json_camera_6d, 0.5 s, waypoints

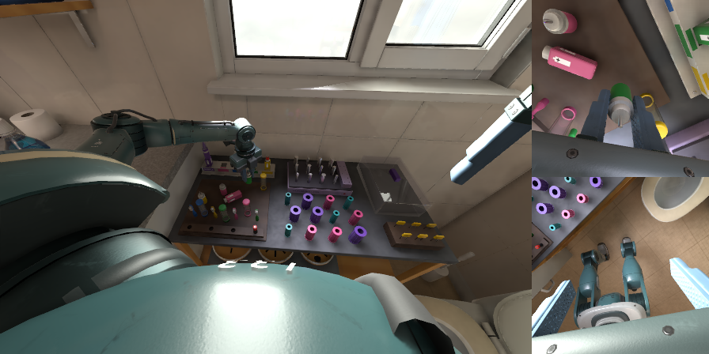R 267 17 171, 0 68 73, 85 39 -36, 110. L -70 -2 705, 0 68 73, 75 -48 45, 25. Base. Head 32 47. Camera 604, 0 -69 -73
{"right": {"position": [0.267, 0.017, 0.171], "rotation": [0.529, -0.618, 0.581, 0.848, 0.386, -0.363], "gripper": 0.110}, "left": {"position": [-0.070, -0.002, 0.705], "rotation": [-0.656, -0.553, 0.513, 0.754, -0.479, 0.449], "gripper": 0.025}, "base": [0.000, 0.000, 0.000], "head": [0.558, 0.816]}

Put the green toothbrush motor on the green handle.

{"right": {"position": [0.267, 0.017, 0.171], "rotation": [0.529, -0.618, 0.581, 0.848, 0.386, -0.363], "gripper": 0.110}, "left": {"position": [-0.066, -0.074, 0.725], "rotation": [-0.980, -0.146, 0.134, 0.198, -0.719, 0.666], "gripper": 0.023}, "base": [0.000, 0.000, 0.000], "head": [0.557, 0.816]}
